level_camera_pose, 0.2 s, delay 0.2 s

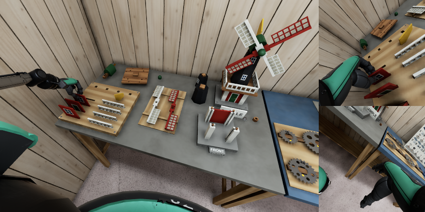R 461 657 -106, -1 100 1, 29 -1 96, 96, tips 15 -12 123, 21 106 124, 4 106 125, -13 107 122, -28 104 102. L -437 535 532, 0 100 0, -29 0 -96, 1, tips 15 -40 124, 23 -55 125, 6 -56 125, -10 -40 63, -21 -39 57. Base. Head 17 49. Camera 1454, 0 76 65, 100 0 0
R615664224499600501529499596096t500500500i500500500m500500500r500500500l500500500 L391634383500600500471500404001t500500500i500500500m500500500r500500500l500500500 B500500500 E500500

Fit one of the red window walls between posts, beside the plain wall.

L391627383500600500471500404000t502481492i498510496m500509496r500500495l501499497 E499499
